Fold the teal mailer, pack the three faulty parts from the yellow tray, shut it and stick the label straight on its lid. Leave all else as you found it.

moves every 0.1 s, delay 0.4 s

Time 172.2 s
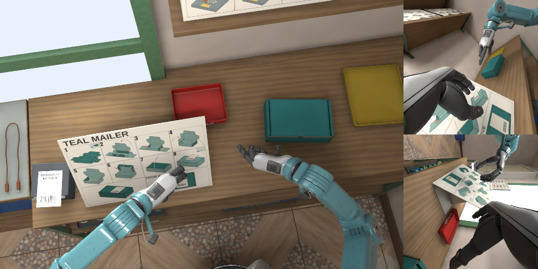C572 R537801336489567573401487496072t516488623i515605624m506543574e611817276 L476800310528591532440542432042t515481624i521425625m504425625e396789233

B485568499
B486566499
B486564498
B487561498
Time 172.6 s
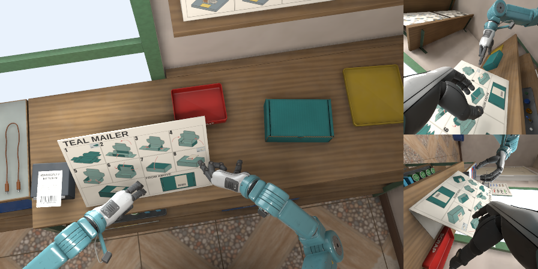C572 R507801325489567574401487497072t516488623i515605624m506543574e582817264 L446800298528591532440542432042t515481624i521425625m504425625e366789222

B487558499
B488554500
B489550499
B490546499
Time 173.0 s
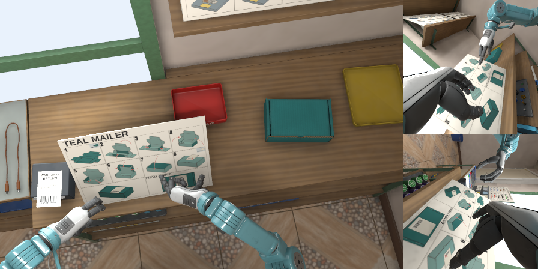C572 R480801314489567574401488497072t516488623i515605624m506543574e554817253 L419800288528591532440542432042t515481624i521425625m504425625e338789211

B491541499
B492536499
B493531499
B494526500
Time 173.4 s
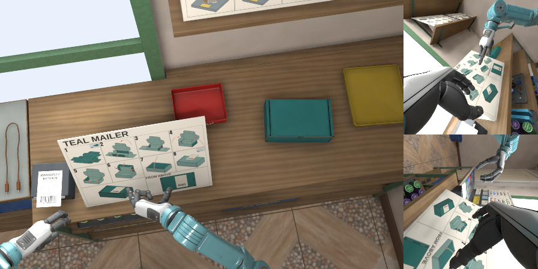C572 R457801305490567574401488497072t516488623i515605624m506543574e531817244 L396800279528591532439542433042t515481624i521425625m504425625e315789203

B495520500
B497514500
L501500500 B498509500
hold
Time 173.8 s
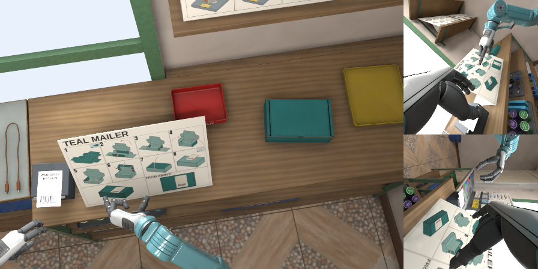C572 R442801299490567574401488498072t516488623i515605624m506543574e516817238 L380800273528591531439542433042t515481624i521425625m504425625e299789197

hold
hold
hold
hold
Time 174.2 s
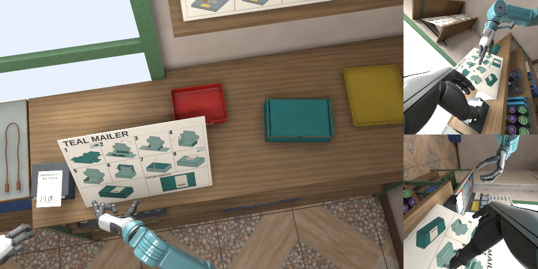C572 R435801296490567574401488498072t516488623i515605624m506543574e509817235 L374800271528591531439542433042t515481624i521425625m504425625e293789195

R497501499502498497500t500501500i500499500
R493503498504495494500t500502501i500496501
R488505496507492491500t500503501i500497501
R485507495509490489500t500505501i500495501
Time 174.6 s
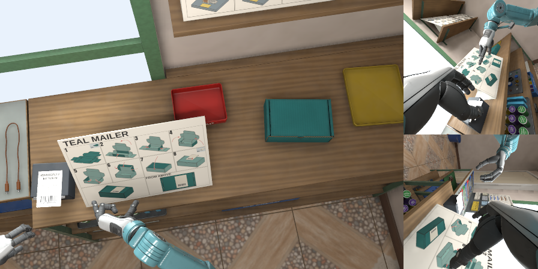C572 R435801296490567574401487498072t516488623i515605624m506543574e509817235 L374800271528591531439542433042t515481624i521425625m504425625e293789195

R484507494510489487500i500497501
R485506494510489487500t500504500i500495500
R484507494510489487500t500504501i500495501
R484507494510489487500t500513502i500486502m500500498
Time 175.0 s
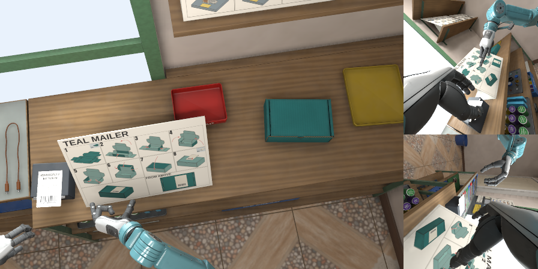C572 R432802296490563577401496491068t515490624i515603625m506543574e508816237 L374800271528591531439542433042t515481624i521425625m504425625e292789195

R485507495509489487500t500505500i500497500m500501500
R485507495509489487500t500507501i500494501m500500499
R484507495510488487500t500495499i500505499m500500501
R484507494510488487500t500500499i500500499
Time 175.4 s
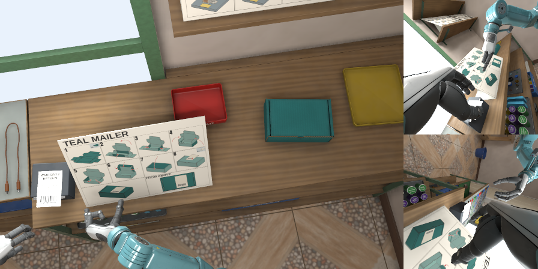C572 R425805294488553584404517476060t516495624i515597625m506543574e506814240 L374800270528591531439542433042t515481624i521425625m504425625e292789195

R485507495510489487500t500499499i500501499
R485507495510489487500t499504499i499498499
R485507495509489487500i499496500
R485506495509489487500t500504500i500496500
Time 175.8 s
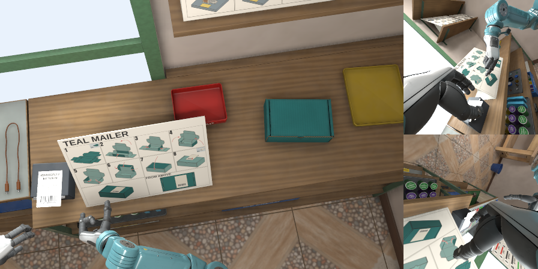C572 R420807292485545588413536466049t516503626i515590627m506544573e503811243 L374800271528591531439542433042t515481624i521425625m504425625e292789195

R485506495510489487500t500505500i501495500
R485507495510489487500t500505500i500496500
R485507495510489487500t500504500i500496500
R485507495510489487500t500504500i500495500
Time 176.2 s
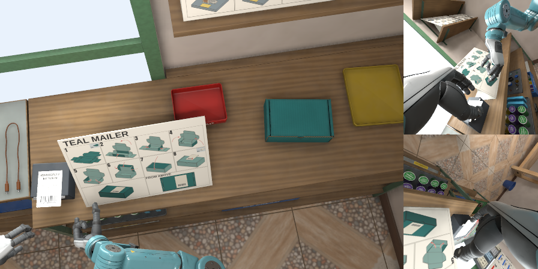C572 R413810290477536591429558460049t515503624i515590625m506543574e499809247 L374800270528591531439542433042t515481624i521425625m504425625e292789195

R485506496509489487500t500504500i500495500
R485506496509489486500t500506500i500495500
R485506495510489487500t500503500i500495500
R485507495510489487500t500505500i500495500e485496504
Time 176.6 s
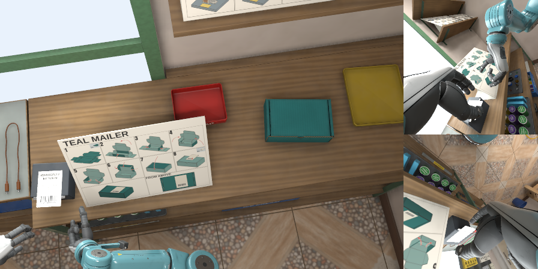C572 R405813288468527591451578460040t515509624i515584625m506543574e494806250 L374800271528591531439542433042t515481624i521425625m504425625e292789195

R485507496509489487500i500495500
R485507497509489488500t500506500i500495500
R485509501508491490500t500504500i500495500
R485512507506493492500t500506500i500495500
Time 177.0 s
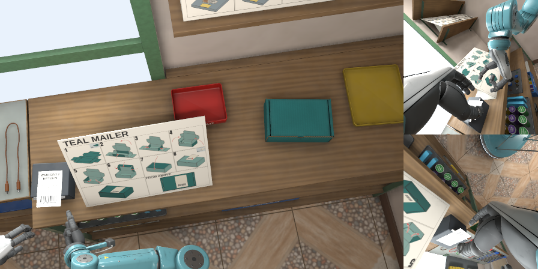C572 R398815286458521588474590466032t515514624i515578626m506543574e488802253 L374800271528591531439542433042t515481624i521425625m504425625e292789195

R484517514504496495500i500495500
R485519519502498497500t500504500i500494500
R487518518t500504500
R491513514t500504500
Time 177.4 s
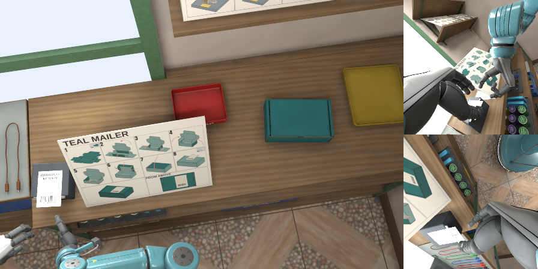C572 R391818285448518584495597476024t515519624i515572626m506543574e482800255 L374800270528591531439542433042t515481624i521425625m504425625e292789195

R496507507t500505500
R499502502t500503499i500495499
Rt500510498i501488497m500500498
Rt500502500i500498500m500500501
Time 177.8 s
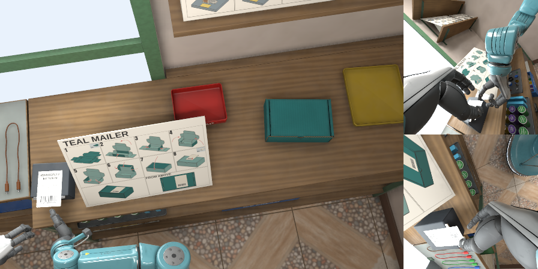C572 R385826292446518582501598480016t515524624i516566626m506543574e477800255 L374800271528591531439542433042t515481624i521425625m504425625e292789195

Ri499504501m500500501
Rt500497501m500500501
hold
R501500501
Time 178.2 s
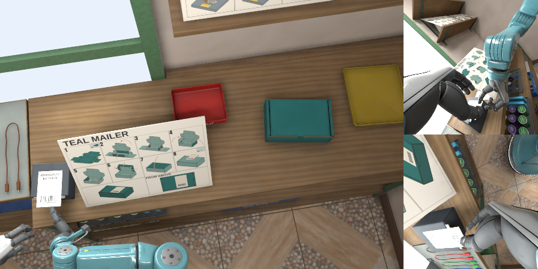C572 R384828293446518582501598480008t516529624i516561625m506543574e476801255 L374800270528591531439542433042t515481624i521425625m504425625e292789195

Ri500501500
hold
hold
R497500502
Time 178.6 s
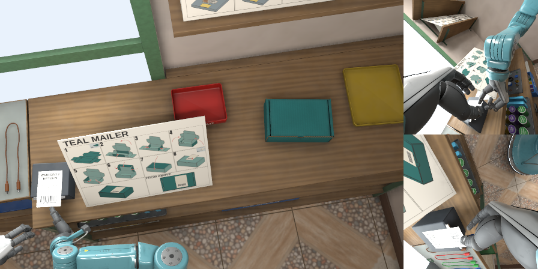C572 R384827293446518582501598480009t515530624i515564626m506543574e476801255 L374800270528591531439542433042t515481624i521425625m504425625e292789195

R494501505
R491501510
R489501514
R490500513
R494500510
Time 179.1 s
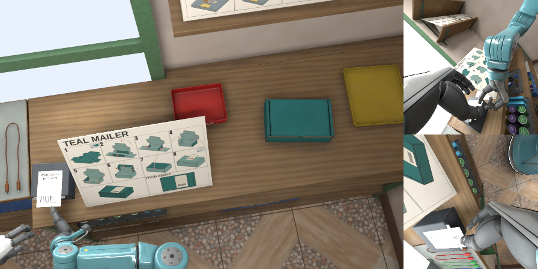C572 R384828294446518582501598480010t515529624i515564626m506544574e476801255 L374800270528591531439542433042t515481624i521425625m504425625e292789195

R497500505
hold
hold
Rt500502500i500498500
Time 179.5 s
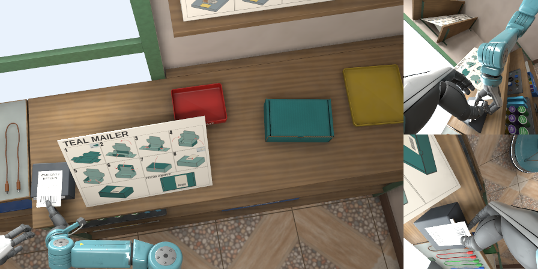C572 R380828299446518582501598480010t515529624i515564626m506544574e472799255 L374800271528591531439542433042t515481624i521425625m504425625e292789195

Rt500504499i500496499m500500499
Rt500502500i500498500m500500499
Ri500499500m500501500
Rt500503499i501496499m500500499
Rt499502500i500498500m500500501
Rt500503499i500497499m500499500
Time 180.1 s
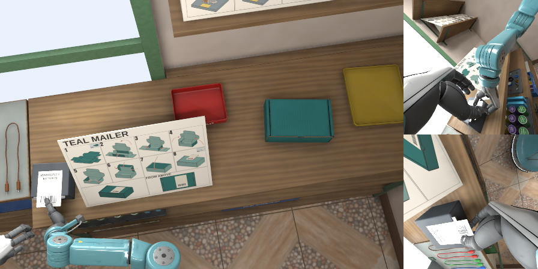C572 R379828300446518582501598480007t515531624i515563625m506543574e471799255 L374800270528591531439542433042t515481624i521425625m504425625e292789195

Rt500499501i500501501m500500501
Rt501500500i500499500
Rt500503499i500497499m500500498
Rt500503500i500497500m500500501
Rt500502500i500498500m500500499
Rt500498501i500501501m500500501
Rt500499500i500499500
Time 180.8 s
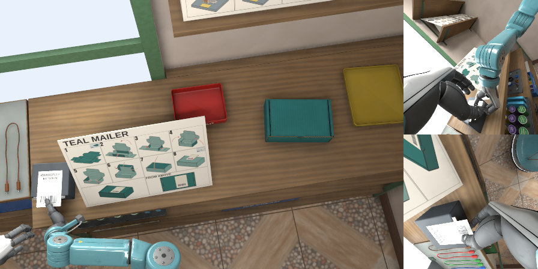C572 R379828300446518582501598480003t515533624i516560625m506543574e471799255 L374800270528591531439542433042t515481624i521425625m504425625e292789195

Rt500503499i501496499m500500499
Rt499500500i500499500m500500501
Rt500503499i500497499m500500499
Rt500499501i500501501m500500501
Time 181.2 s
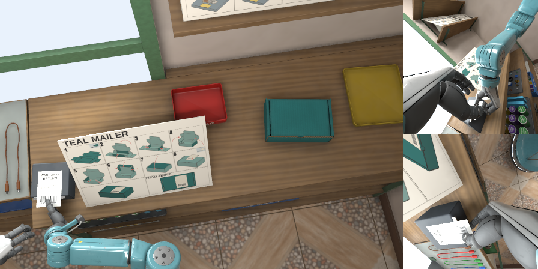C572 R379828300446518582501598480000t515536624i516557625m506543574e471799255 L374800270528591531439542433042t515481624i521425625m504425625e292789195

Rt500502501i500497501
Rt500502501
Rt500504500i501495499
Rt500505500
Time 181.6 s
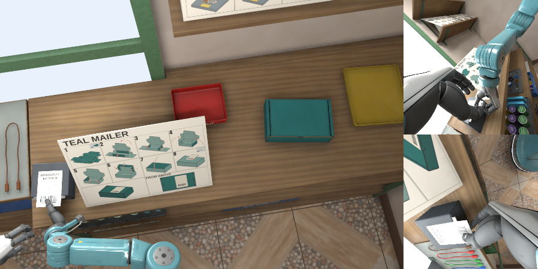C572 R379828300446518582501598480000t515536624i516555625m506543574e471799255 L374800270528591531439542433042t515481624i521425625m504425625e292789195

Rt500501499
Rt501504498i501494498m500500498
Ri501493498m500500497
Rt500505498m500500497
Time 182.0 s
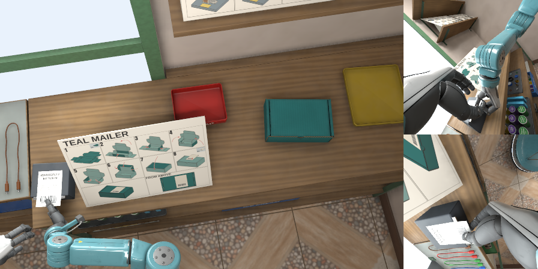C572 R379828300446518582501598480000t515538624i516553626m506543574e471799255 L374800270528591531439542433042t515481624i521425625m504425625e292789195

Rt500505499m500500497
R500497500i500495499m500500497
R500493501m500500497
R500489502m500500497
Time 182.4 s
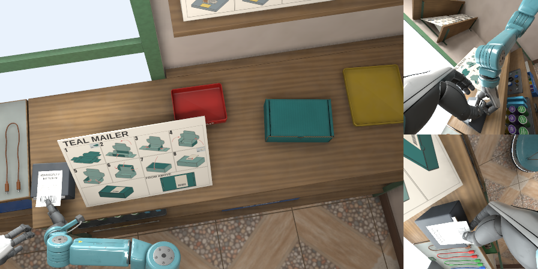C572 R379828300446518582501598480000t516539624i517551625m506544573e471799255 L374800271528591531439542433042t515481624i521425625m504425625e292789195

R499485502
R500480503
R500476503
R500471503
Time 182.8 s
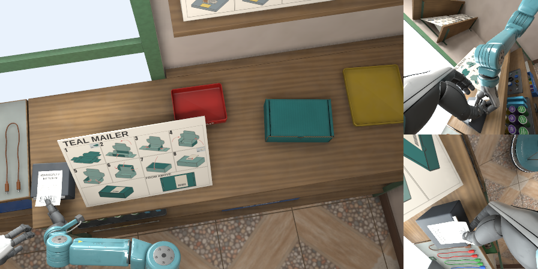C572 R379827301446518582501598480000t515538624i517550625m506544569e471798256 L374800271528591531439542433042t515481624i521425625m504425625e292789195

R500468500
R505468490
R511471479
R517479470
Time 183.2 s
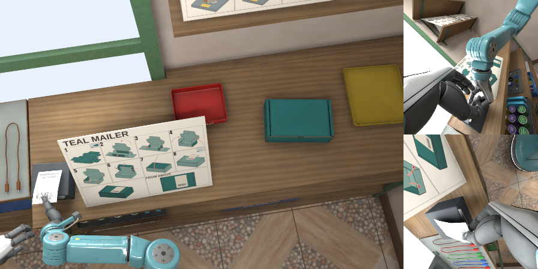C572 R379819302446518582501598480000t515538625i517549625m506544567e471794257 L374800270528591531439542433042t515481624i521425625m504425625e292789195

R522485465
R525490462
R526493460t501506498i500498499m500501499
R527494460e513506498
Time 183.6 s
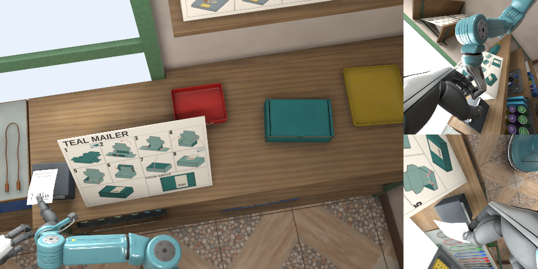C572 R381806298446518582501598480000t515538625i517549625m506544567e472788260 L374800271528591531439542433042t515481624i521425625m504425625e292789195

R526494462
R521495469
R515497478
R508499488
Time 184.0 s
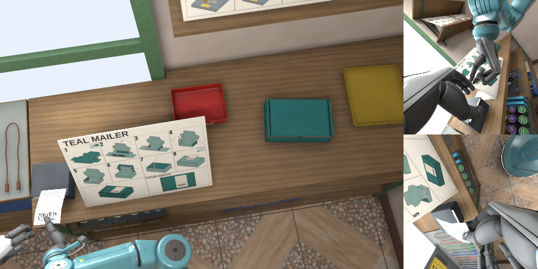C572 R391800282445518582501598480000t515538625i517549625m506544567e479788260 L374800271529591531439542433042t515481624i521425625m504425625e292789195

hold
hold
hold
hold
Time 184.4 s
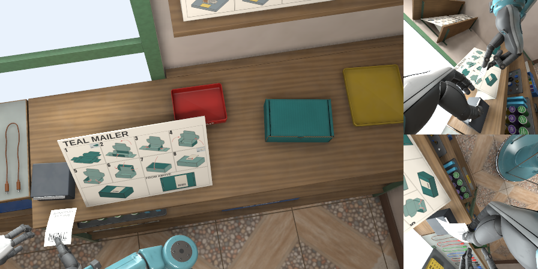C572 R400798268446517582501598480000t515538625i517549625m506545566e482789259 L374800270528591531439542433042t515481624i521425625m504425625e292789195

hold
B501497500
B502491499
B504485498
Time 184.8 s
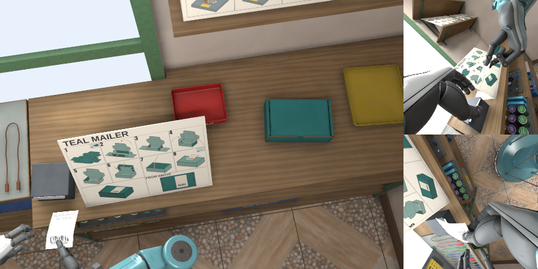C572 R401798267446518582501598480000t515538625i517549625m506545566e482790259 L374800271528591531439542433042t515481624i521425625m504425625e292789195

B505479497
B506473497
B508468496
B510463495
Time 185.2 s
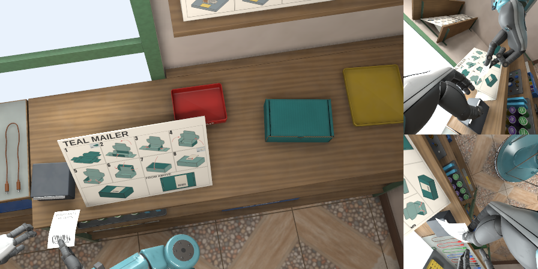C572 R403798268446518582501598480000t515538625i517549625m506545566e483790260 L376800271529591531439543433042t515481624i521425625m504425625e294789195

B511458495
B511453495
B512449494
B513445493
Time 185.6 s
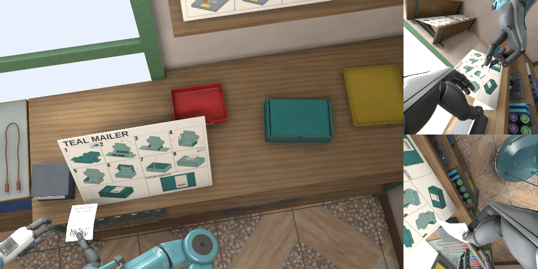C572 R416798273447518583501598480000t515538625i517549625m506545566e495790264 L389800277529591531438542434042t515481624i521425625m504425625e305789201

B514441492
B515438492
B516436492
B517433492
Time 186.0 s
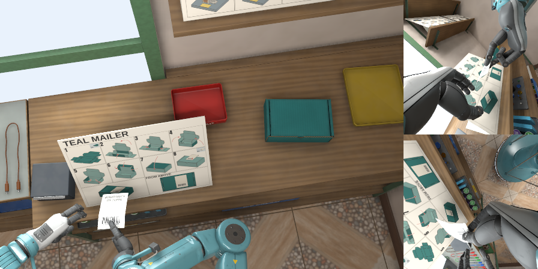C572 R439798281448518584501598480000t515538625i517549625m506545566e516790270 L412800285529591531437542435042t515481624i521425625m504425625e326789211

B517432492
B517431492
B517430491
B517430491
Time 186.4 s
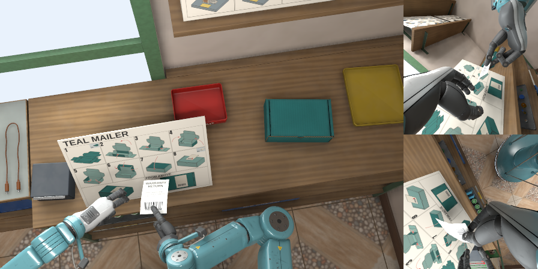C572 R465798290450518585500598480000t515538625i517549625m506545566e545790278 L438800295530591530436542436042t515481624i521425625m504425625e353789223

B517430491
B516431492
B516433492
B516435492
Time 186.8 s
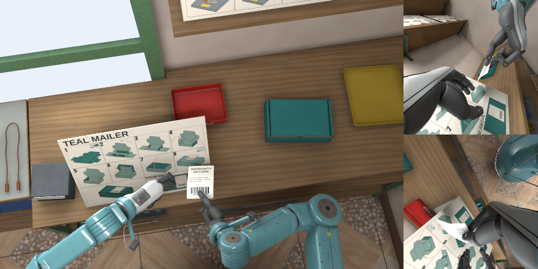C572 R497798301452518586500598480000t515538625i517549625m506545566e578790287 L471800306531591529434542438042t515481624i521425625m504425625e384789237

B515438492
B514441493
B514444493
B513448494
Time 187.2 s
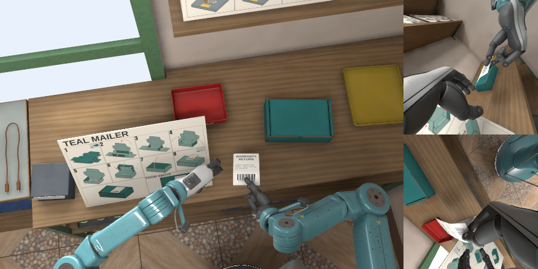C572 R531798310455518587499598480000t515538625i517549625m506545566e610790294 L504800316531591528433542439042t515481624i521425625m504425625e415789249

B512452494
B511456494
B509461495
B508467496
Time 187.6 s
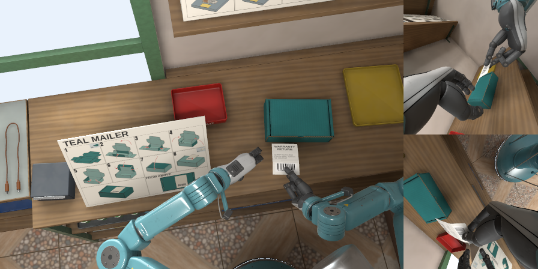C572 R563798319457518588499598480000t515538625i517549625m506545566e639790300 L536800325532591527431542441042t515481624i521425625m504425625e443789259

B507473497
B506478497
B504484498
B502490499
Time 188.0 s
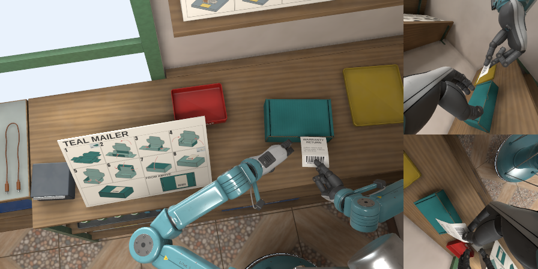C572 R583798323458518589498598480000t515538625i517549625m506545566e660790303 L557800331533591527430542442042t515481624i521425625m504425625e464789267

hold
hold
hold
hold
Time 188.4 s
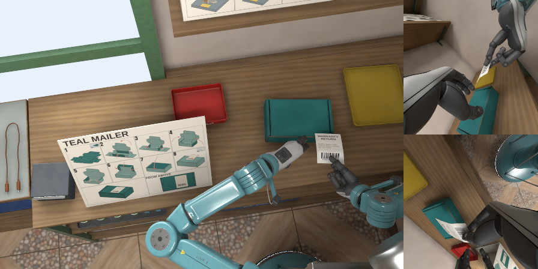C572 R593798326459518589498598480000t515538625i517549625m506545566e671790305 L567800333533591527430542443042t515481624i521425625m504425625e474789270

hold
R498502508499499500500 L498501505501500501500
R495505518497499500500 L496503511501501503500
R493509531495498500500 L493506520502502505500t500495500i500503500m500501500
